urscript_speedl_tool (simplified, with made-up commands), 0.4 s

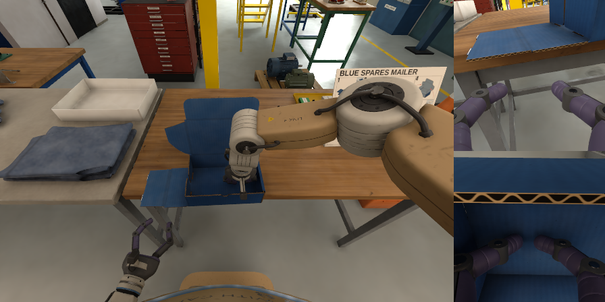R 41 550 337, 0 97 26, -100 1 -2, 11, tips 0 -15 142, 0 12 143. L -215 588 203, 14 17 98, 99 6 -15, 46, tips 0 32 146, 0 -31 147. Base. Head 0 49. Camera 566, 0 75 66, 100 0 0

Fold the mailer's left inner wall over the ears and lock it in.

right: speedl(in_tool([0.003, -0.002, 0.007, 0.00, 0.00, 0.00]), a=5)
right: rq_move(148)
right: set_thumb([0.000, -0.020, 0.003])
right: set_index([0.000, 0.022, 0.002])
left: speedl(in_tool([0.017, -0.028, 0.061, 0.08, 0.00, -0.01]), a=5)
left: rq_move(163)
left: set_thumb([0.000, 0.000, 0.000])
left: set_index([0.000, 0.000, 0.000])
set_base([0.000, 0.000, 0.000])
set_head([0.00, 0.00])
